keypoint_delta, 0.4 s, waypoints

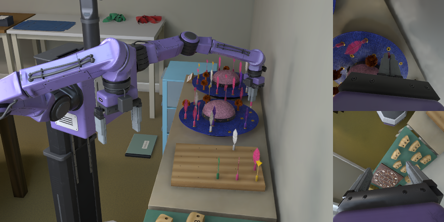R -122 526 912, 0 100 0, 79 0 61, 94. L 425 837 1785, 0 100 0, 61 0 -80, 6. Base. Camera 965, 0 45 89, 100 0 0

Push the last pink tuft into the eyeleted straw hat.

R500500500 L501535500497500505504500496 B500500500
